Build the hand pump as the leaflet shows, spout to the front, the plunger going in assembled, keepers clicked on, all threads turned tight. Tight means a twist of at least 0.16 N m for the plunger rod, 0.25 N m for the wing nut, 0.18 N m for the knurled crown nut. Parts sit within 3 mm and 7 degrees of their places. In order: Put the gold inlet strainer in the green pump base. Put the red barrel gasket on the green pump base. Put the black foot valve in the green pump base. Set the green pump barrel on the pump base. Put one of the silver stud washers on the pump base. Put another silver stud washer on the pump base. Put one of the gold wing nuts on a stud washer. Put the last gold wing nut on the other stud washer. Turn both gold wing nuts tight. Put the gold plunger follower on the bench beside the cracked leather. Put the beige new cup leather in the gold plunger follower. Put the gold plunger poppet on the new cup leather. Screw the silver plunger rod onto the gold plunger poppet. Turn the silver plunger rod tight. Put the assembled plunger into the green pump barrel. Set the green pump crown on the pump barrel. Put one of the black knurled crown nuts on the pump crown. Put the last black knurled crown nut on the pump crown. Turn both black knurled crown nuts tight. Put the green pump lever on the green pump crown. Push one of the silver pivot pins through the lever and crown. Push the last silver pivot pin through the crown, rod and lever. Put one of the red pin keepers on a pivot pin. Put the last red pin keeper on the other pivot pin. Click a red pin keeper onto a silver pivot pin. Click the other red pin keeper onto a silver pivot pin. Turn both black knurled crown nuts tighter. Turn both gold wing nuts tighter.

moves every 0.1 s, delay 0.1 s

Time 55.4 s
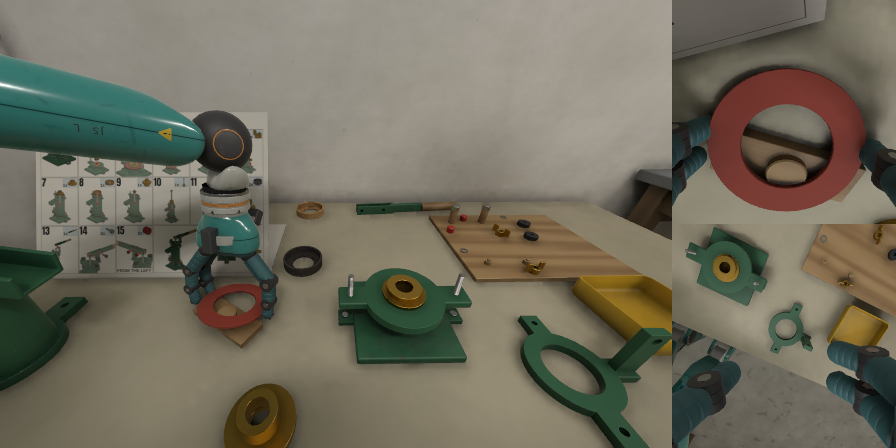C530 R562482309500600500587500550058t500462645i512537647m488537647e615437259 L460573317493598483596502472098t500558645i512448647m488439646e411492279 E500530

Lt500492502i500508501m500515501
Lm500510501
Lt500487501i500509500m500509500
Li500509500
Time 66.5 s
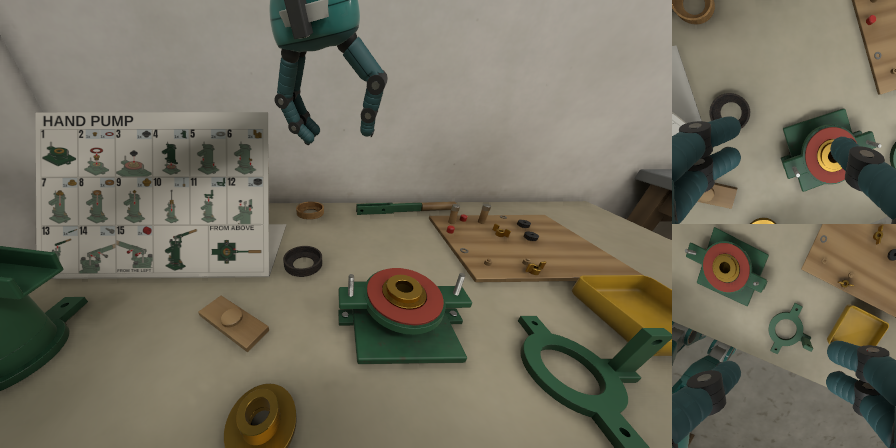C530 R562482309500600500587500550058t500462645i512537647m488537647e615436259 L496507337520595524596487474061t500541646i512463647m488463647e419461286 E500530

L451471511494482498500i500502500m500502500
L445480502494482498500t500493499i500504500m500504500
L442488495495483499500t500498500i500499500m500499500
L441496490495484499500m500499500
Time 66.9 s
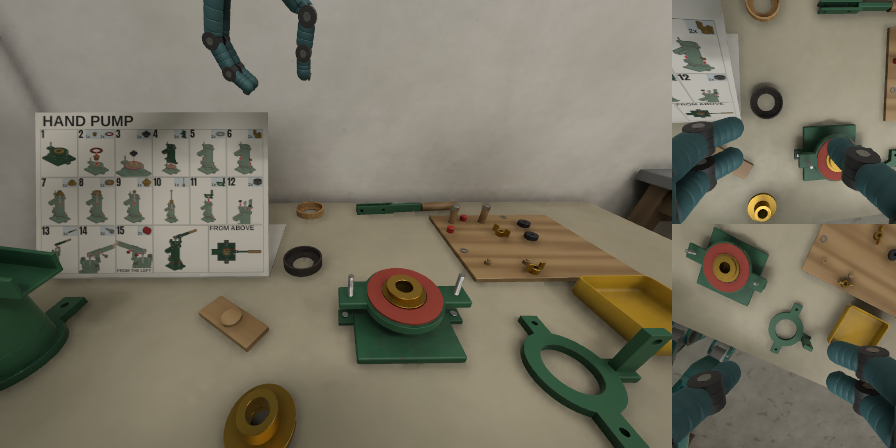C530 R562482309500600500587500550058t500462645i512537647m488537647e615437259 L477496340518596520598482498055t500537646i512465647m488465647e409457282 E500530

L441499487495484499500
L441500486495485500500
L441500486496485500500
L442501486496484499500
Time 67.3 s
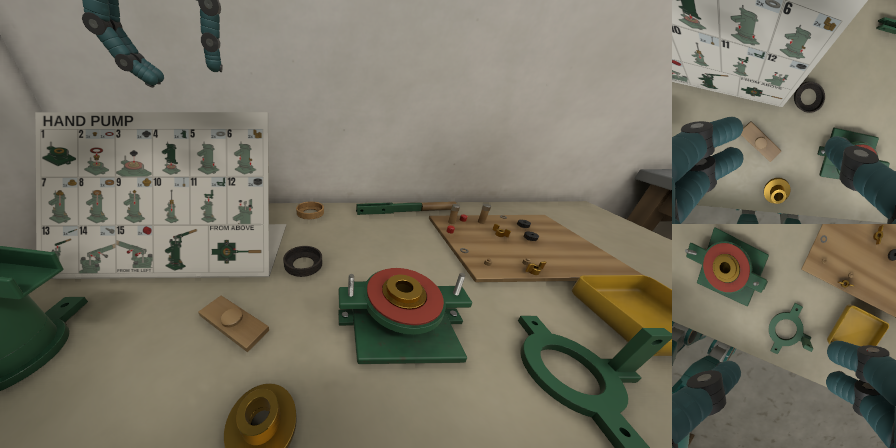C530 R562482309500600500587500550058t500462645i512537647m488537647e615437259 L447495334514598517595482527056t500537646i512464647m488464647e388456268 E500530

L442500486495484500500
L441500486495485500500
L441500487496485500500
L441500487496484500500
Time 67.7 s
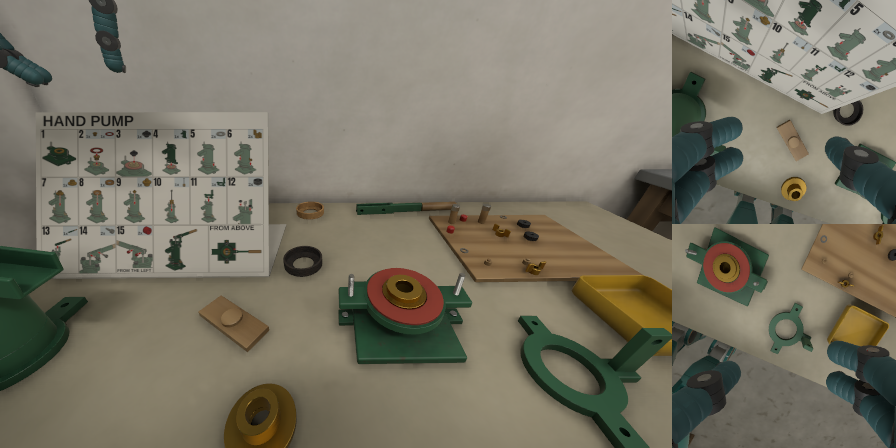C530 R562482309500600500587500550058t500462645i512537647m488537647e615437259 L425495329512598514587483547056t500537646i512464647m488464647e378455258 E500530

L442501486496484500500
L443505483496483500500
L445510480496482501500
L452520475496482501500
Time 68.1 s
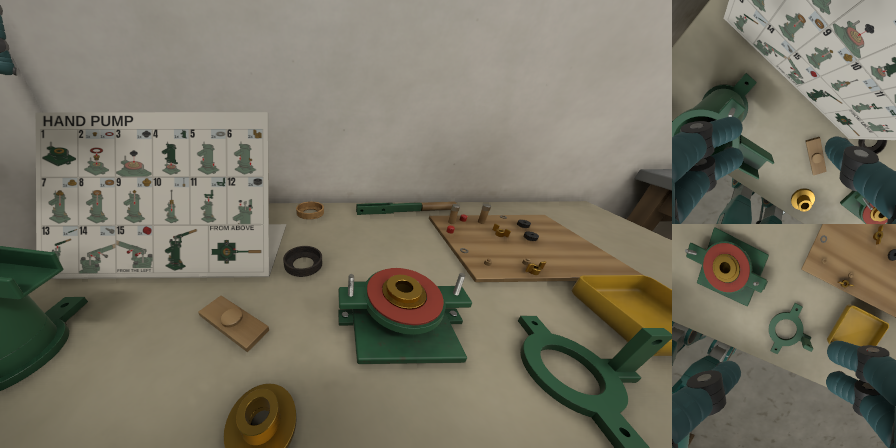C530 R562482309500600500587500550058t500462645i512537647m488537647e615437259 L398496322509599511572486568056t500537646i512464647m488464647e370454246 E500530

L460529470496482501500
L471537467496482501500
L479543466497483501500
L485546465497484501500
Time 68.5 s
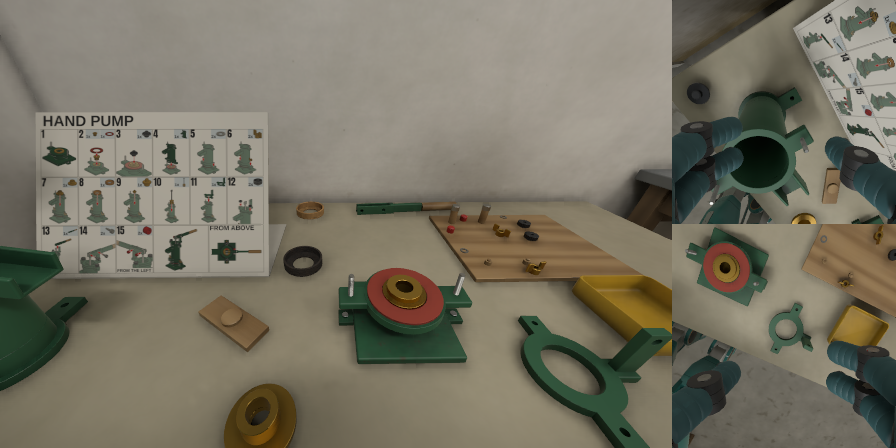C530 R562482309500600500587500550058t500462645i512537647m488537647e615437259 L380508310506600507550491586056t500537646i512464647m488464647e364453231 E500530

L488547464497484501500
L489548464497484501500
L489547465498484501500
L490547466498484501500
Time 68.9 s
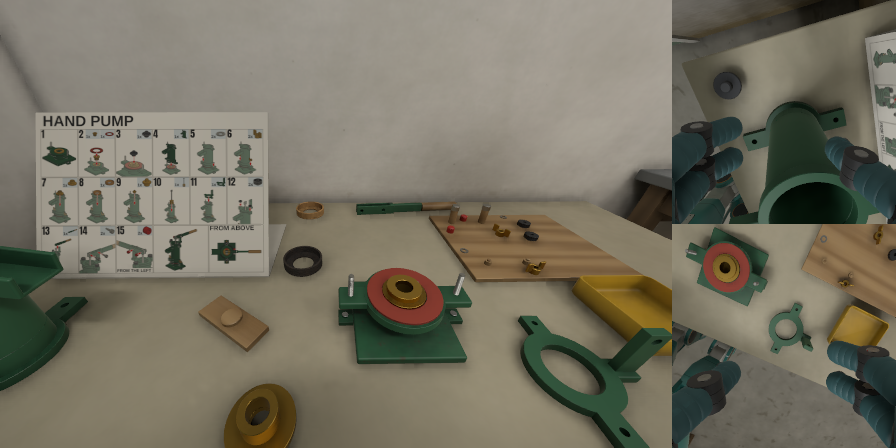C530 R562482309500600500587500550058t500462645i512537647m488537647e615437259 L374530294503600503527496596056t500537646i512464647m488464647e362450220 E500530

L490547466498485501500
L491546470498487501500
L492543476499489501500
L495535485499493501500
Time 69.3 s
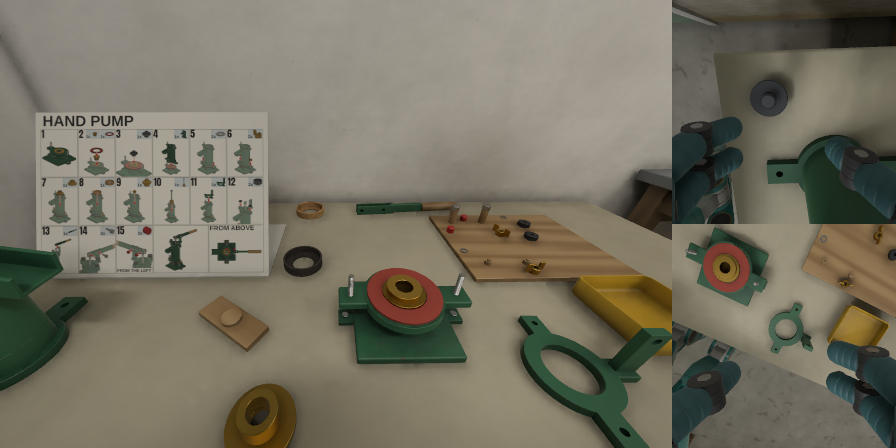C530 R562482309500600500587500550058t500462645i512537647m488537647e615437259 L369553278501600500502500600056t500537646i512464647m488464647e361452216 E500530

L498525494
L500513500
L500504500
hold
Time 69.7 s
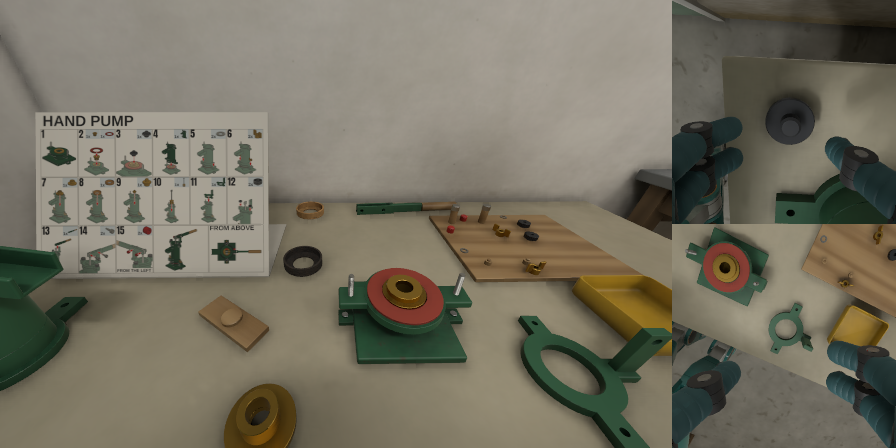C530 R562482309500600500587500550058t500462645i512537647m488537647e615437259 L368562275500600500498501600056t500537646i512464647m488464647e361455217 E500530

hold
L500506502
Re500500500 L499512504e500506508
L499516503
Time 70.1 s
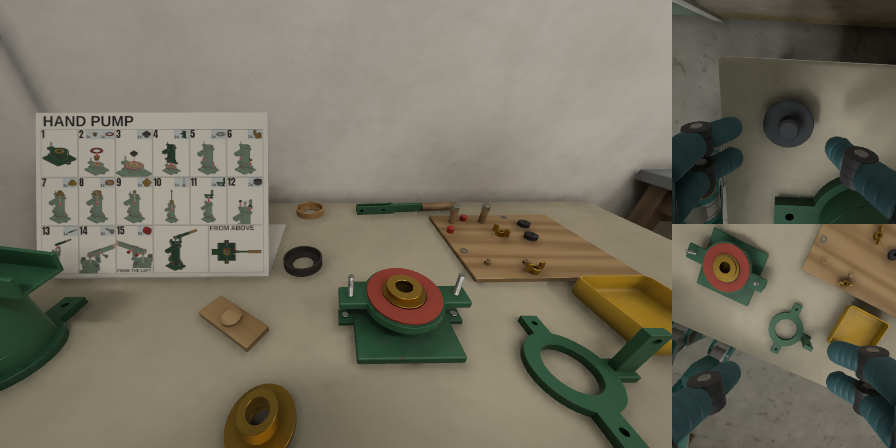C530 R562482309500600500587500550058t500462645i512537647m488537647e615436259 L368564275500600499498501600056t500537646i512464647m488464647e361456218 E500530

L499516504
L500516501
L500513500
L500507500
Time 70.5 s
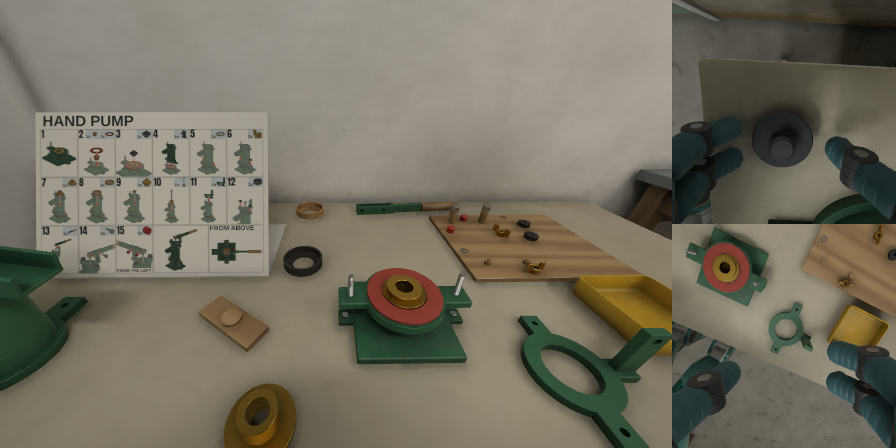C530 R562482309500600500587500550058t500462645i512537647m488537647e615437259 L368571276500600499498501600056t500537646i512464647m488464647e361460221 E500530

hold
hold
Lt500495500i500504500m500504500
Lt500488500i500512500m500512500
L500500500t500488500i500512500m500512500
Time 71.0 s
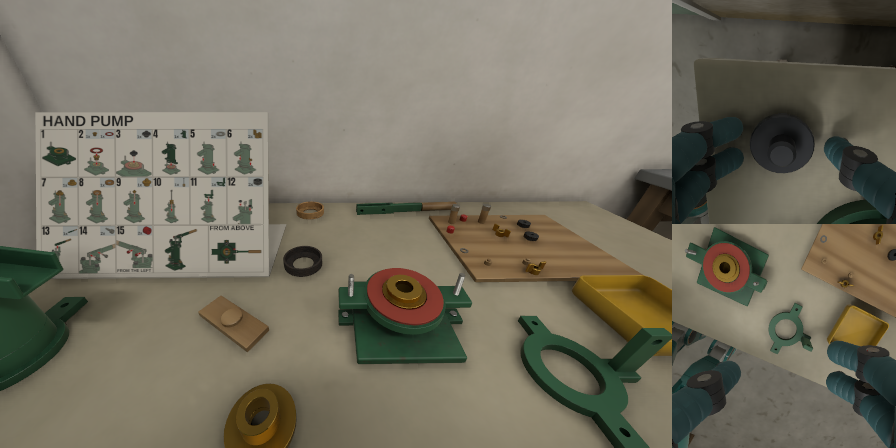C530 R562482309500600500587500550058t500462645i512537647m488537647e615436259 L368572276500600499498501600052t500535646i512465647m488466647e361462222 E500530

Lt500488500i500512500m500512500
Lt500497499i500502499m500501499
Lt500493497i500504498m500504498
Lt500488495i500508497m500507497
Lt500487495i500510497m500509497
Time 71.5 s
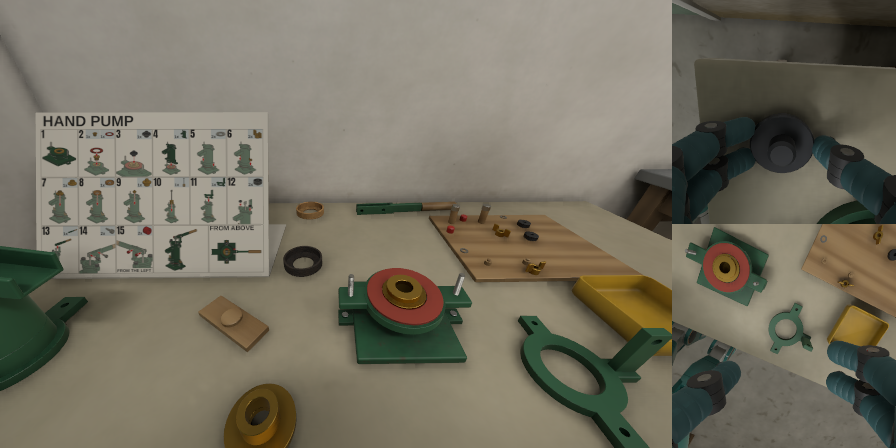C530 R562482309500600500587500550058t500462645i512537647m488537647e615437259 L368572276500600499498501600037t500527646i512473647m488473646e361462222 E500530

Lt500487496i500511497m500510498
hold
hold
L500488500
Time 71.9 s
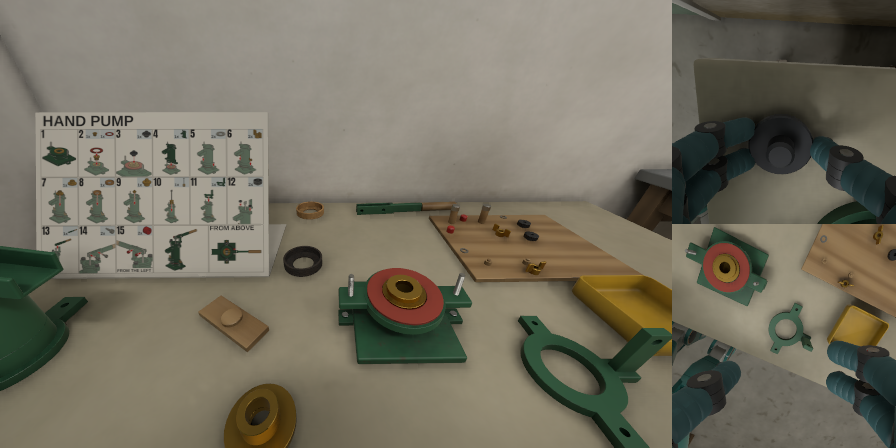C530 R562482309500600500587500550058t500462645i512537647m488537647e615436259 L368572276500600499498501600036t500526645i512473646m488473646e361462222 E500530

L501476501
L506463506
L510453510500501500500
L513447515500502500500
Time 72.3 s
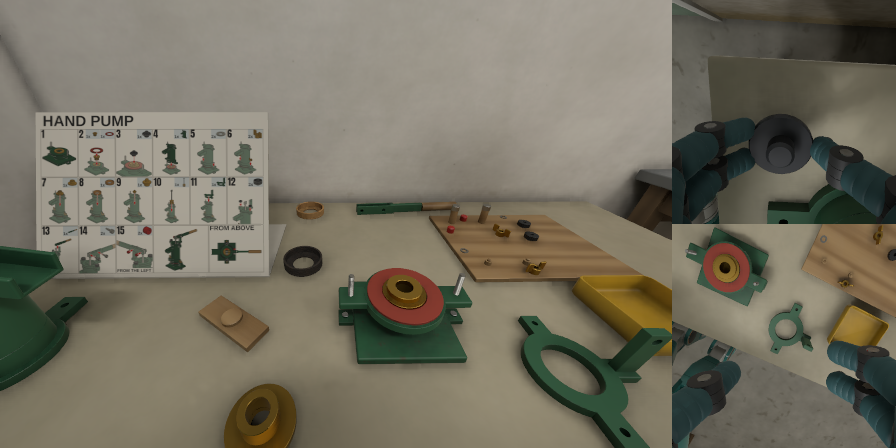C530 R562482309500600500587500550058t500462645i512537647m488537647e615436259 L369563277500600500498500600036t500526645i512473646m488473646e361456219 E500530

L515446517
L515445518499502500500
L515445518
L516445518500502500500
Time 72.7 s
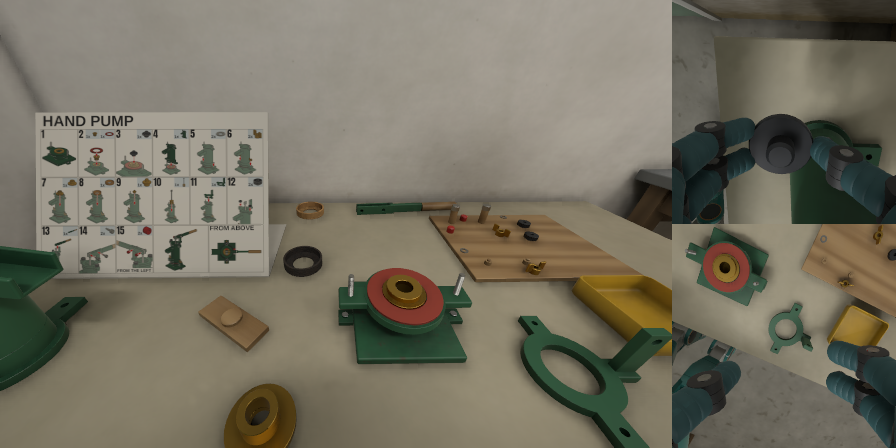C530 R562482309500600500587500550058t500462645i512537647m488537647e615436259 L376535286500600499501501600036t500526645i512473646m488473646e362448217 E500530

L516445518500502500500
L518447519500502500500
L523449520
L531455519500502500500e505503528
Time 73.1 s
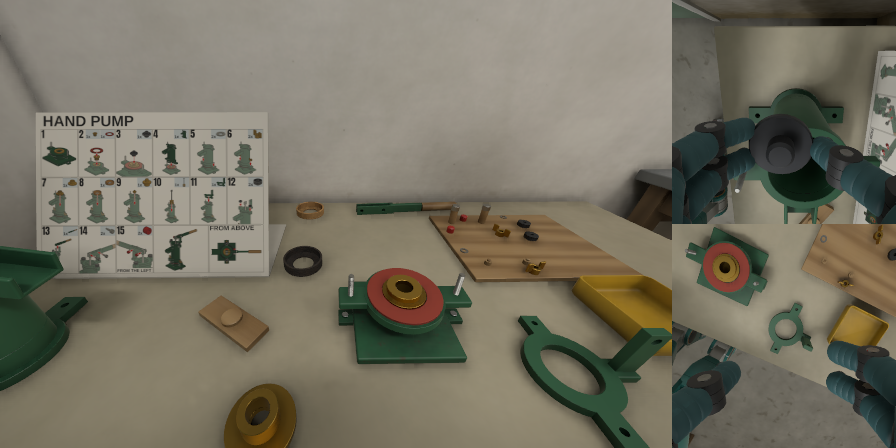C530 R562482309500600500587500550058t500462645i512537647m488537647e615437259 L382514293500600500504500600036t500526645i512473646m488473646e363448220 E500530

L539463519500502500500e508503534
L548474518499502500500e511505539
L554485518500502500500
L557492516501502500500
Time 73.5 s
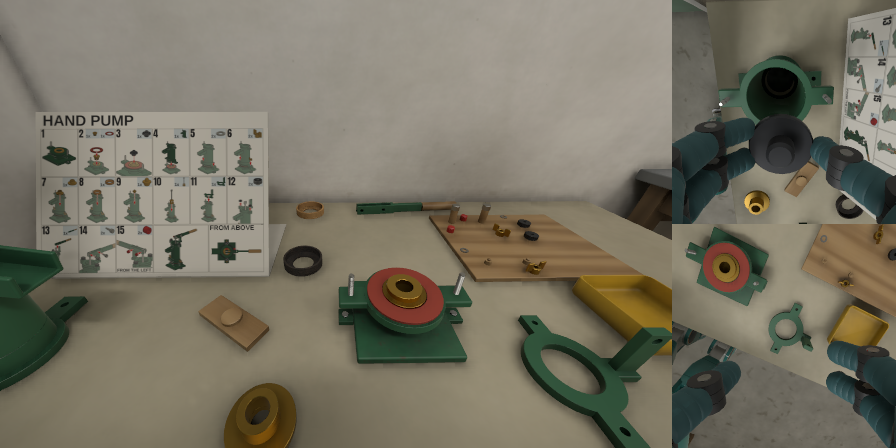C530 R562482309500600500587500550058t500462645i512537647m488537647e615437259 L400497301500600499507501600036t500526645i512473646m488473646e366450235 E500530

L558499514500502500500
L558500514500502500500
L559500514500502499500
L559500514500502499500e533502540
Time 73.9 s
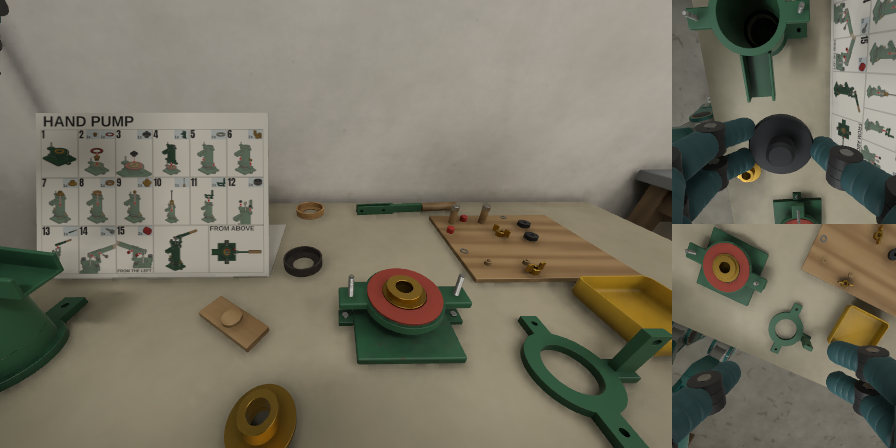C530 R562482309500600500587500550058t500462645i512537647m488537647e615437259 L425495307499600499511501599036t500526645i512473646m488473646e376453254 E500530

L559500514500502499500e537500538
L559500514500502500500e540493534
L559499513500502500500e543489530
L558500513500502499500e546494527
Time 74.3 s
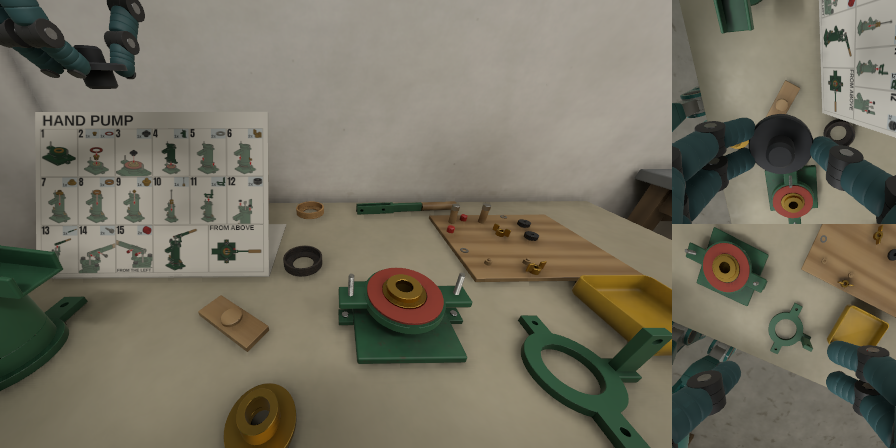C530 R562482309500600500587500550058t500462645i512537647m488537647e615436259 L452495313499600499514502599036t500526645i512473646m488473646e392452271 E500530

L559500514500502499500
L559502513500502500500
L558508511500502500500
L556515507501502499500
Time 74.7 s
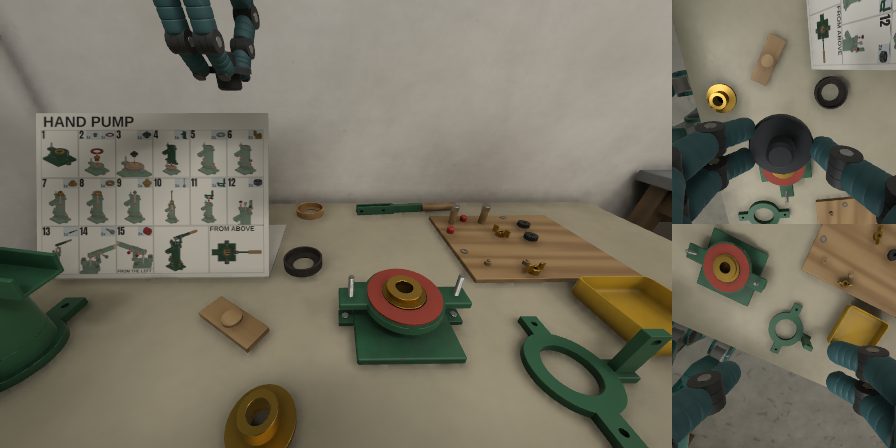C530 R562482309500600500587500550058t500462645i512537647m488537647e615437259 L478496319499600498517503599036t500526645i512473646m488473646e415451283 E500530

L553523503501503499500
L547533498
L542541493500502500500
L536547490500502500500
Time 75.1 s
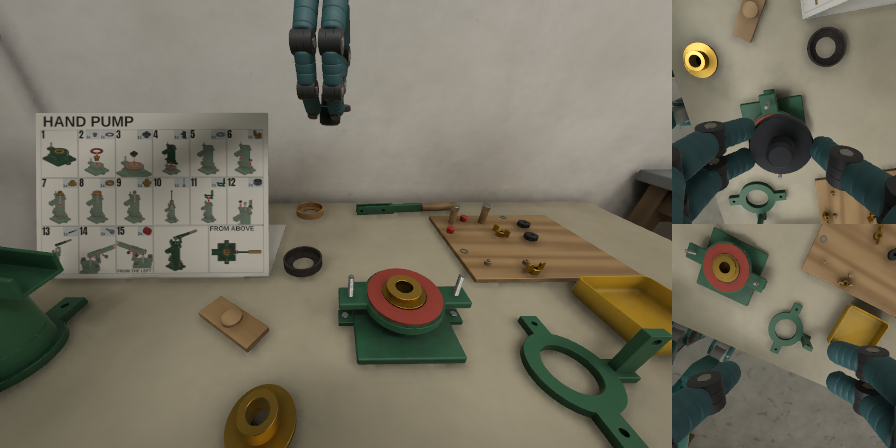C530 R562482309500600500587500550058t500462645i512537647m488537647e615437259 L504509320499600498520502598036t500526645i512473646m488473646e439458288 E500530

L531549488500502499500
L529550488500502499500
L528550488500502500500
L524549489500502500500
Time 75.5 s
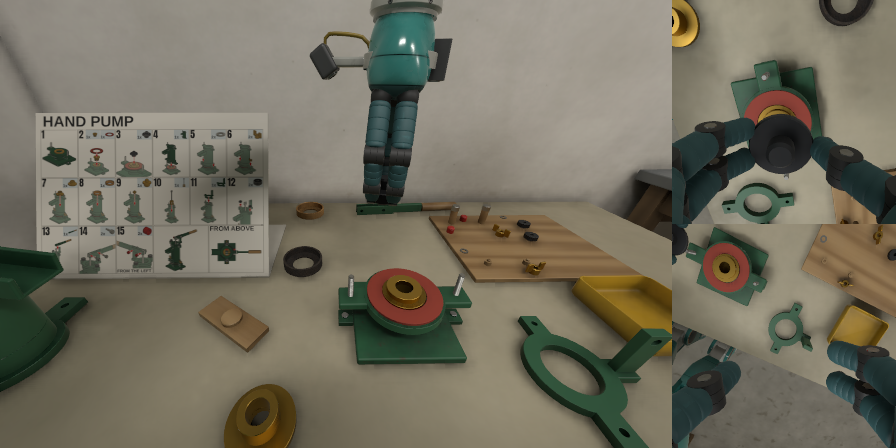C530 R562482309500600500587500550058t500462645i512537647m488537647e615437259 L516528316499600498523503597036t500526645i512473646m488473646e447467288 E500530

L519546491
L511535495
L504525499
L500512500
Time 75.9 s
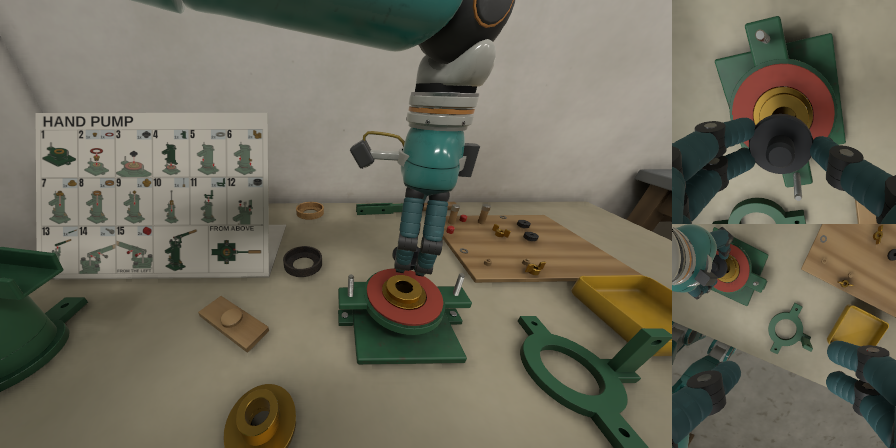C530 R562482309500600500587500550058t500462645i512537647m488537647e615437259 L524547312498600498525503597036t500526645i512473646m488473646e455478286 E500530

L499504500500501500500
hold
hold
hold
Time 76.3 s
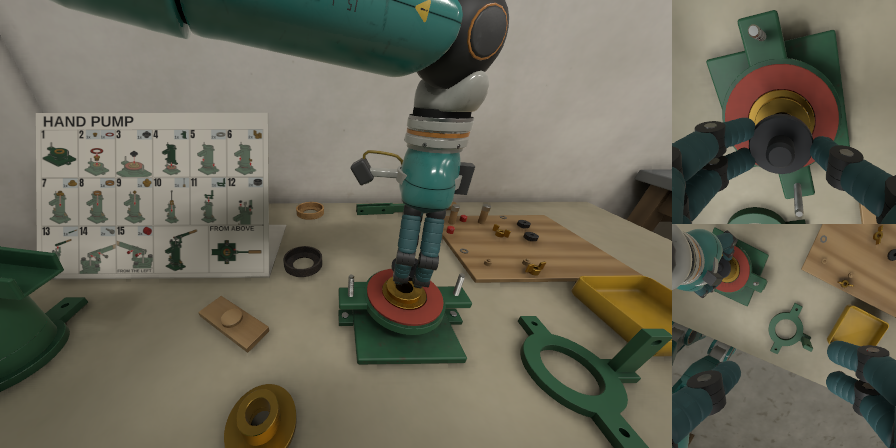C530 R562482309500600500587500550058t500462645i512537647m488537647e615437259 L524551312498600498525503597036t500526645i512473646m488473646e456480286 E500530

L500501500t500488497m500511497
L500504500500500499500
L500506499
L500505499
L500504500500500499500
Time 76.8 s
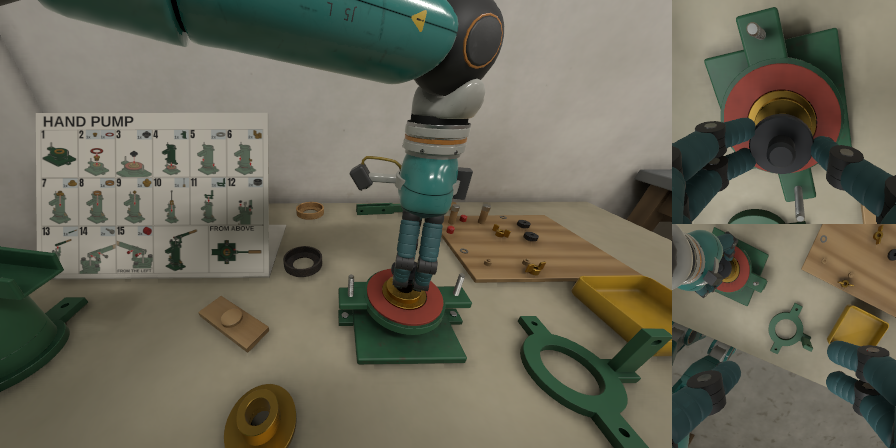C530 R562482309500600500587500550058t500462645i512537647m488537647e615437259 L524553312499600498525502597036t500526645i512473646m488474646e456481286 E500530

L500505500
L499504500
L500503499
L500503500
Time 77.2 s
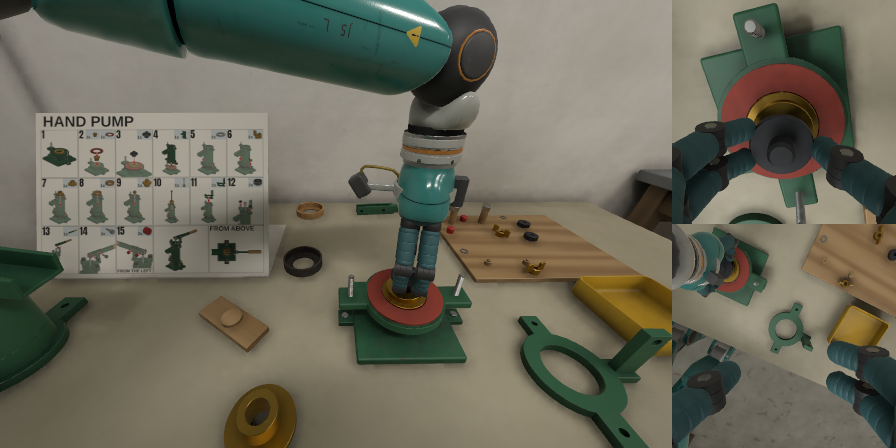C530 R562482309500600500587500550058t500462645i512537647m488537647e615437259 L524555312500600498525502597036t500526645i512473646m488474646e455482286 E500530

L500505500
L500506500
L500505500
L500505500
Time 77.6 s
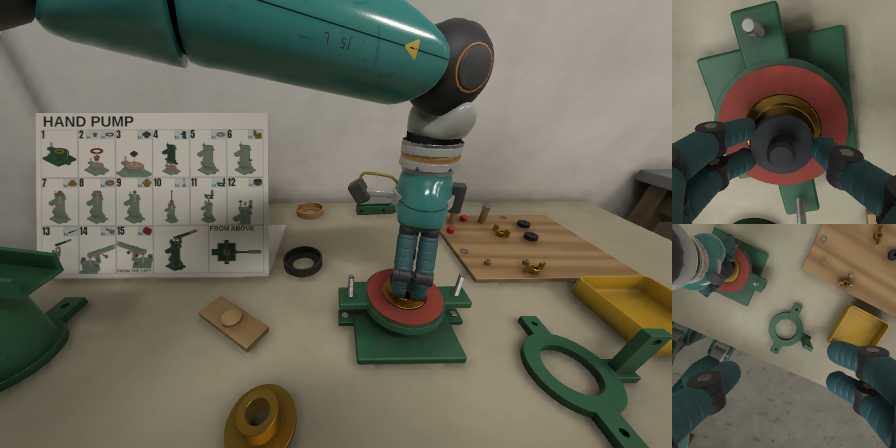C530 R562482309500600500587500550058t500462645i512537647m488537647e615437259 L524557312500600498525502597036t500526645i512473646m488474646e455483286 E500530

L500505500
L500505500
L500504500
L500500500
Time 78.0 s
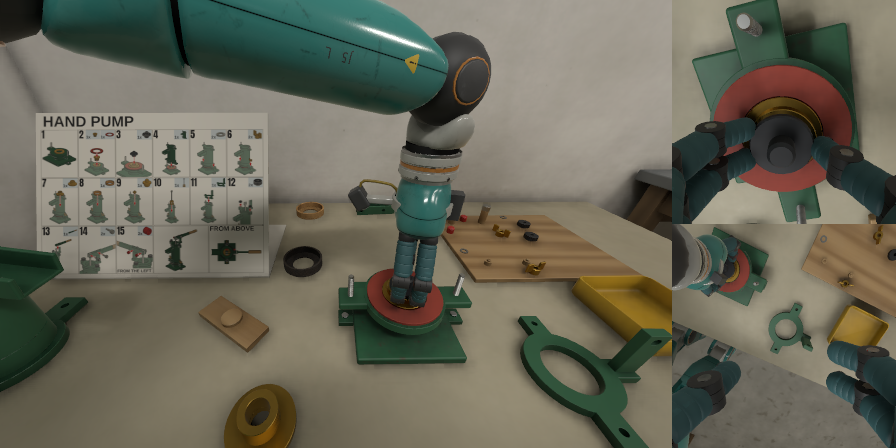C530 R562482309500600500587500550058t500462645i512537647m488537647e615437259 L525559312500600498525502597036t500526645i512473646m488474646e456485285 E500530

hold
L500500500
hold
hold
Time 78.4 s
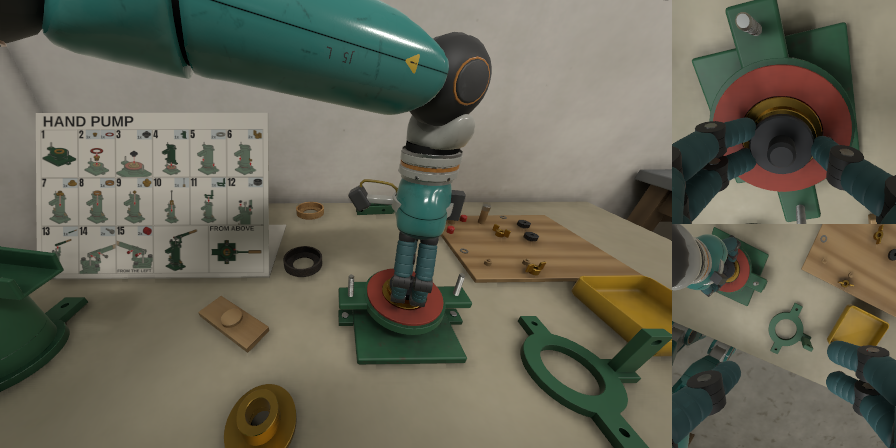C530 R562482309500600500587500550058t500462645i512537647m488537647e615437259 L525559312500600498525502597036t500527645i512474646m488474646e456484285 E500530

hold
Lt500490497i500508498m500508498
Lt500496499i500503499m500503499
Lt500501500i500499500m500499500
Lt500502500i500498500m500498500
Lt500503500i500497500m500497500
Lt500504500i500496500m500496500
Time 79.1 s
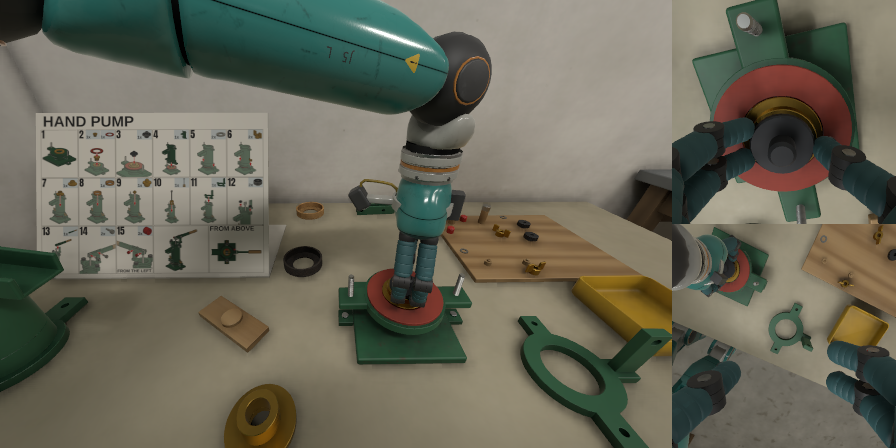C530 R562482309500600500587500550058t500462645i512537647m488537647e615437259 L525559312500600498525502597040t500529645i512472646m488472646e456484285 E500530

Lt500508500i500492500m500492500
Li500494500
hold
hold
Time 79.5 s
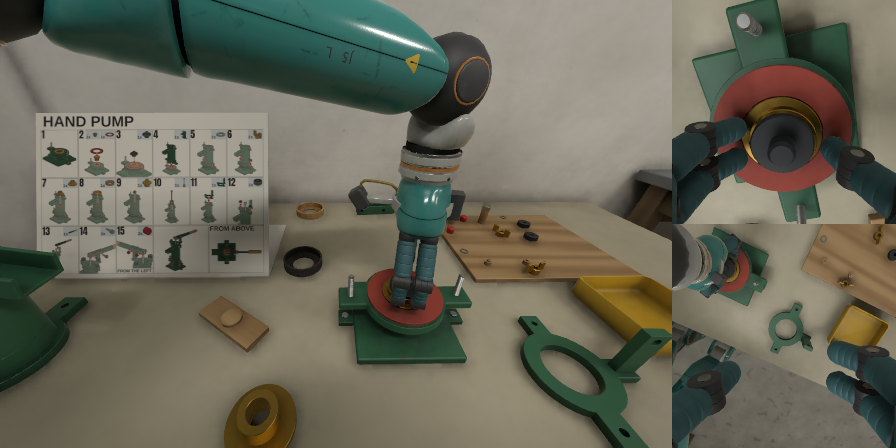C530 R562482309500600500587500550058t500462645i512537647m488537647e615437259 L525559312500600498525502597053t500536645i512465646m488465646e456484285 E500530

hold
hold
L499489500t500508500i500492500m500492500
L495477499500501500500t500516500i500484500m500484500
L479471498500506500500t500523500i500476500m500477500
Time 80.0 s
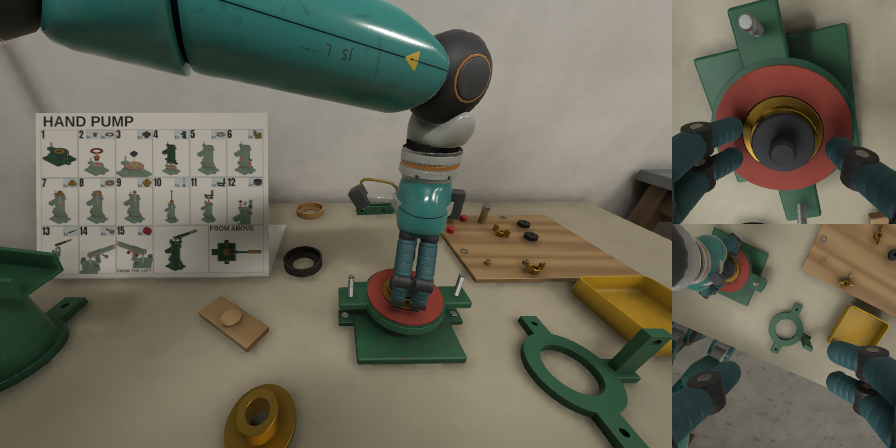C530 R562482309500600500587500550058t500462645i512537647m488537647e615437259 L524557312500600498525502597058t500538645i512464646m488463646e455483286 E500530

L461473496500511500500t500523500i500476500m500477500
L448476494500514500500t500517500
L442480493500516500500
L440483493499517500500
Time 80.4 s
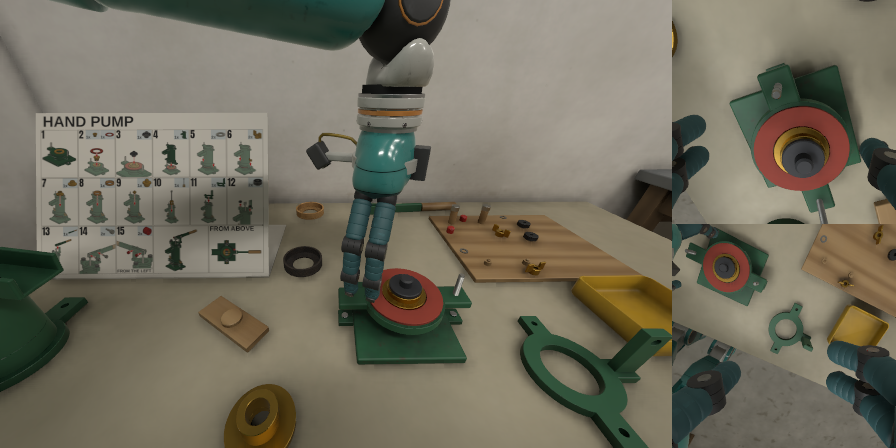C530 R562482309500600500587500550058t500462645i512537647m488537647e615437259 L509545310500600498539501592109t500564646i512438647m488438647e438476288 E500530

L440485492499517500500
L440485492500517500500t500499500
L440485493500518500500
L440485493499518501500
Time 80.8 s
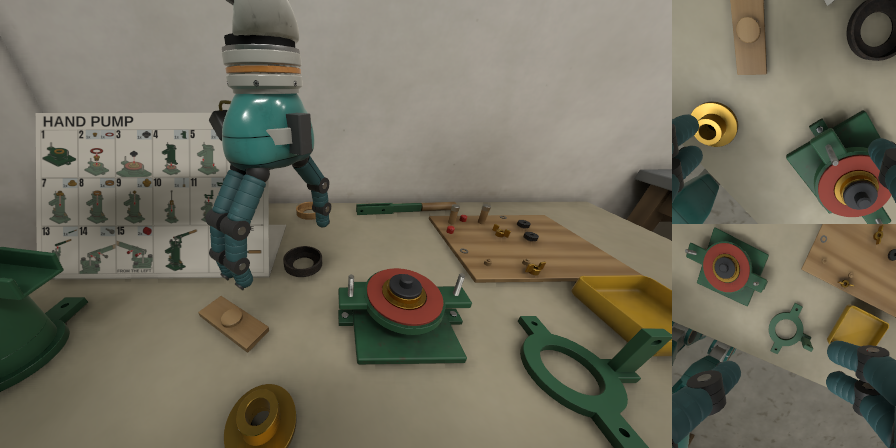C530 R562482309500600500587500550058t500462645i512537647m488537647e615437259 L483538307501600499562500579115t500567646i512435646m488436646e411470283 E500530

L440484493499517501500
L441484493500517501500
L441485492500517501500
L440485492500517500500
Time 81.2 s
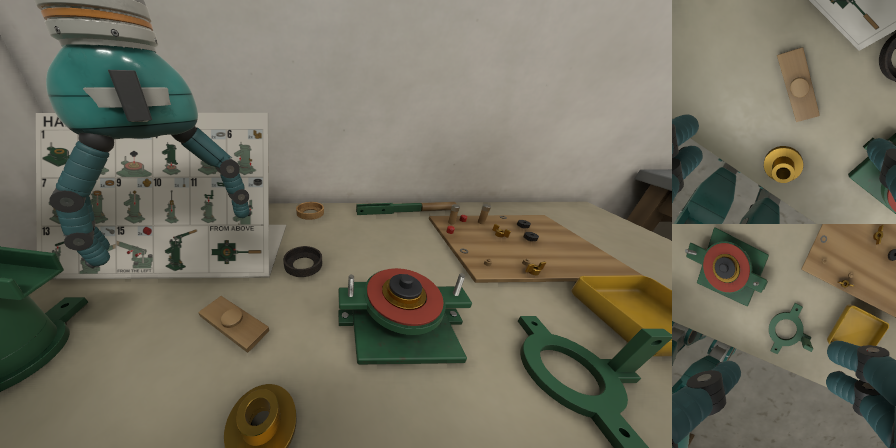C530 R562482309500600500587500550058t500462645i512537647m488537647e615437259 L456531304500600499581501559114t500566646i512435646m488436646e389464270 E500530

L440485493499517500500
L441484493499517501500
L441484493500518501500
L440485493500518501500
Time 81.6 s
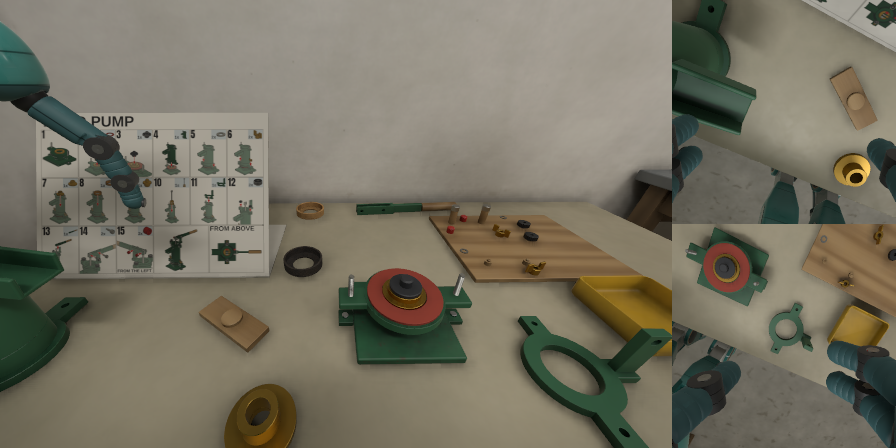C530 R562482309500600500587500550058t500462645i512537647m488537647e615437259 L429524301500600499593500537114t500566646i512435646m488436646e373457251 E500530

L441486493499517501500
L444490493499516500500
L450496494500515500500
L469507496500510500500
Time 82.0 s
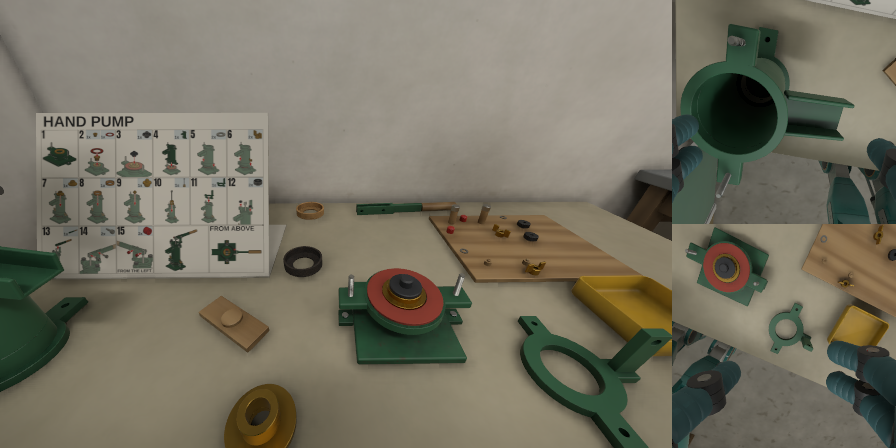C530 R562482309500600500587500550058t500462645i512537647m488537647e615437259 L403518297500600499599500512114t500566646i512435646m488436646e365452233 E500530

L488515499
L497512501500501501500
hold
hold
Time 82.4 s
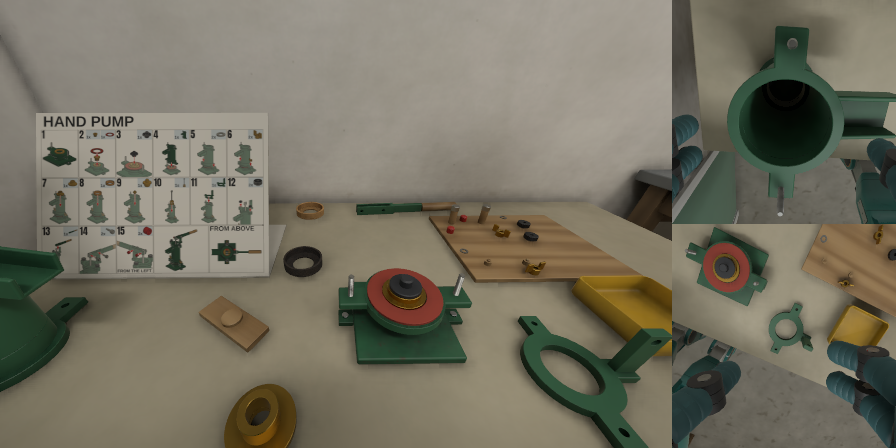C530 R562482309500600500587500550058t500462645i512537647m488537647e615437259 L394522297500600500600500503114t500566646i512435646m488436646e364451229 E500530

L501500499
L501502500
L502508501
L503515502e501502505
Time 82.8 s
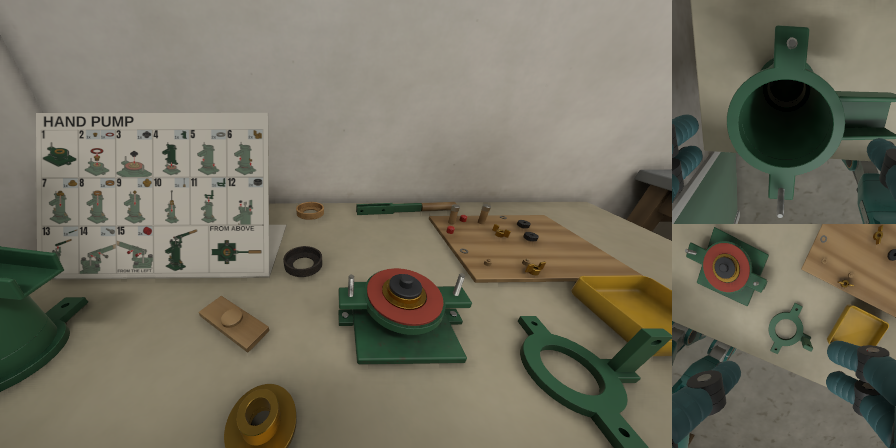C530 R562482309500600500587500550058t500462645i512537647m488537647e615437259 L395523297499600500600501503114t500566646i512435646m488436646e364452229 E500530

L504519502500501500500e501503506
L503519502
L502519500
L500515500
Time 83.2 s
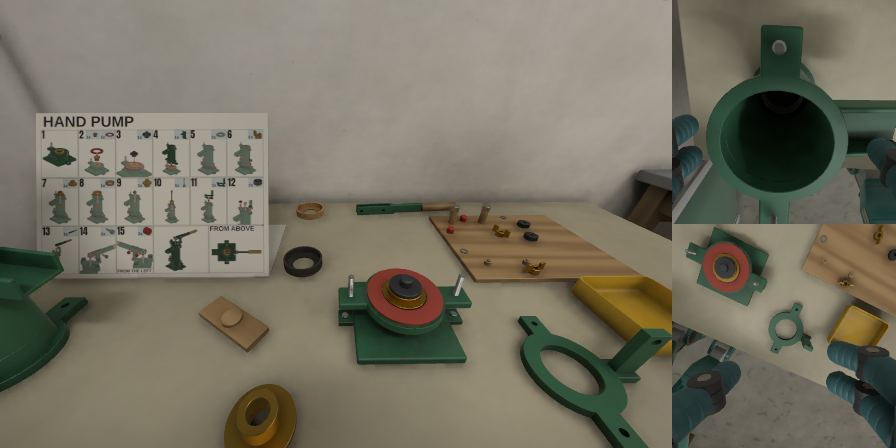C530 R562482309500600500587500550058t500462645i512537647m488537647e615437259 L396530297499600499600501502114t500566646i512435646m488436646e364453232 E500530

L500509499
hold
L500500500
hold
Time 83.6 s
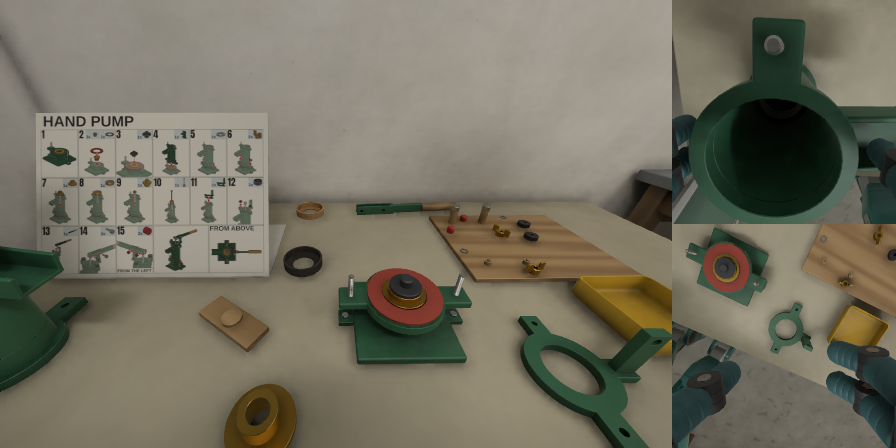C530 R562482309500600500587500550058t500462645i512537647m488537647e615437259 L396534297499600500600501502114t500566646i512435646m488436646e364455232 E500530

Lt500496500i500505500m500505500
Lt500495500m500506500
Li500505500
Lt500497499i500505500m500506500
Li500506500m500506500
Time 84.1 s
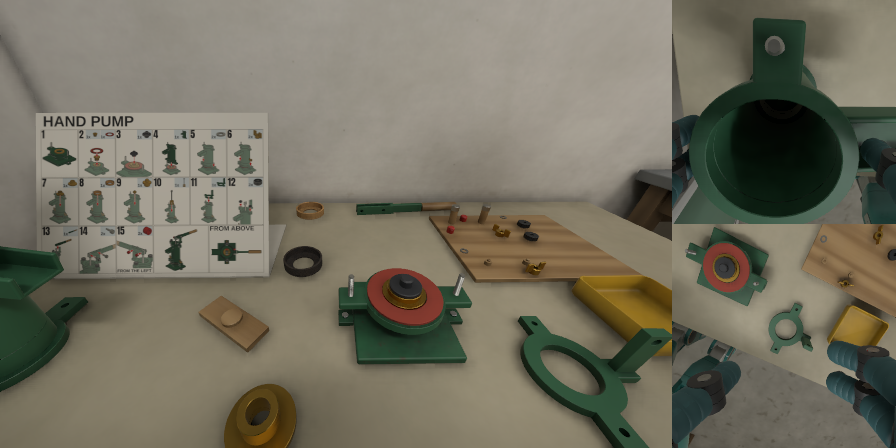C530 R562482309500600500587500550058t500462645i512537647m488537647e615437259 L396534297499600500600501502103t500561646i512441646m488442646e364455232 E500530

Lt500498500i500506500m500506500
Lt500497500i500506500m500506500
Lt500496500i500506500m500501500
Lt500496500i500501500
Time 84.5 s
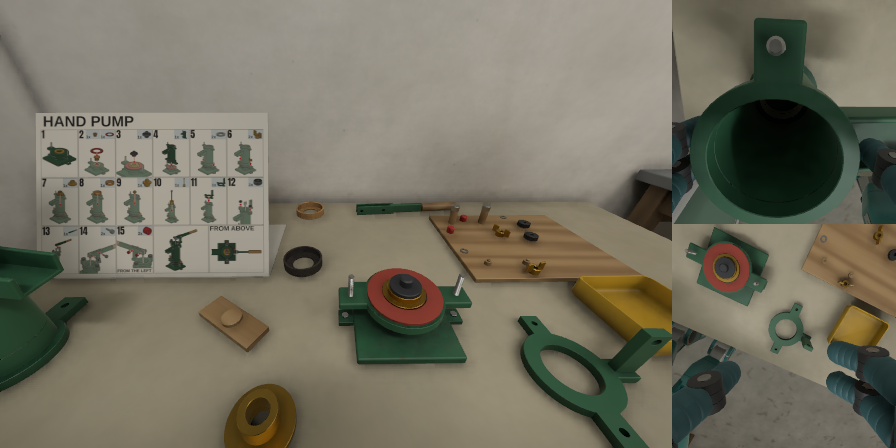C530 R562482309500600500587500550058t500462645i512537647m488537647e615437259 L396534297499600500600501502096t500559645i512446646m488446646e364455232 E500530

L501500500t500496500
Lt500496500
Lt500496500
Lt500496500
hold
Lt500498500
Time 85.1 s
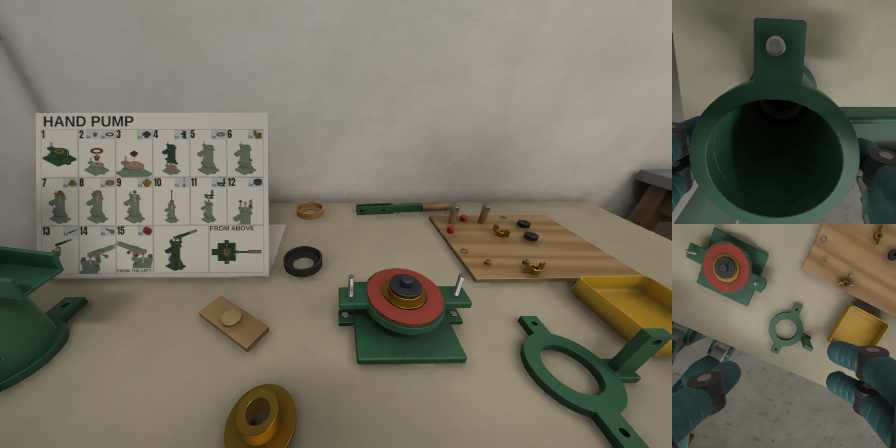C530 R562482309500600500587500550058t500462645i512537647m488537647e615437259 L396534297499600500600501502089t500551645i512445646m488445646e364455232 E500530

Lt500498500
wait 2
Li500504501m500504501
Lt500489500i500513501m500513501
Lt500475498i500523500m500523500
Lt500467494i500530498m500530498
hold
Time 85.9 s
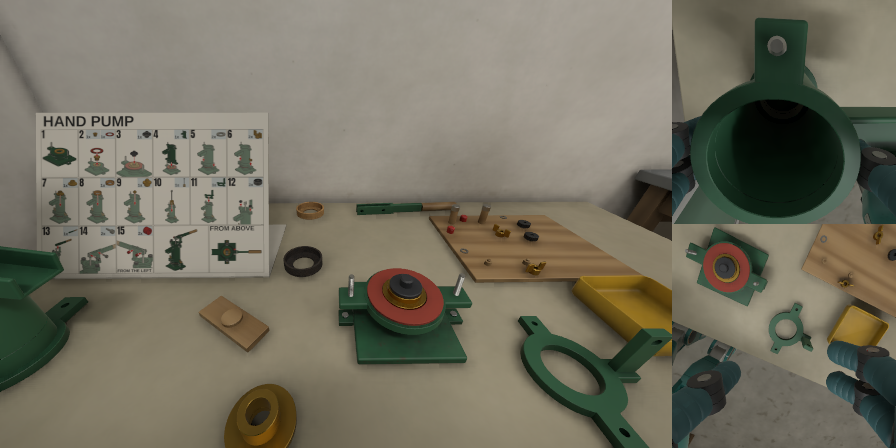C530 R562482309500600500587500550058t500462645i512537647m488537647e615437259 L396534297499600500600501502083t500547645i512448647m488448647e364455232 E500530

Lt500468494i500530498m500530498
hold
hold
hold
R505500491 L501496500
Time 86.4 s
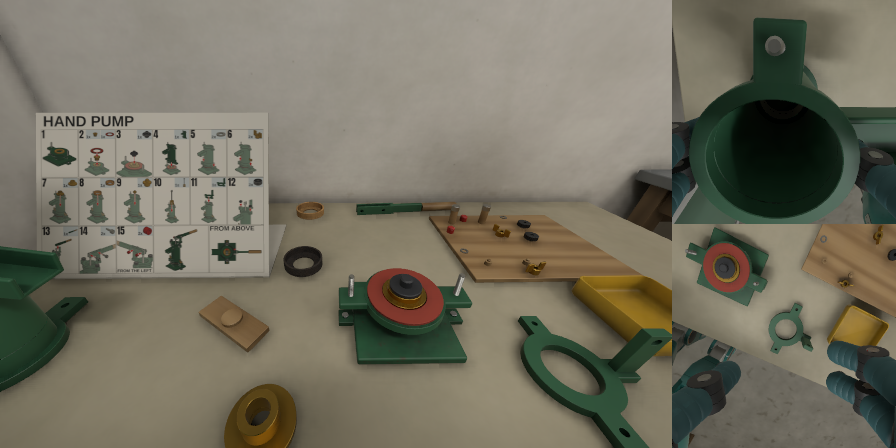C530 R562482309500600500587500550058t500462645i512537647m488537647e615437259 L396535297499600500600501502081t500546645i512448647m488448646e364455232 E500530

R511500481 L501492500
R518500470 L503484500501501499500
R521501464 L507475501501502500500
R518501469 L514466502501504500500
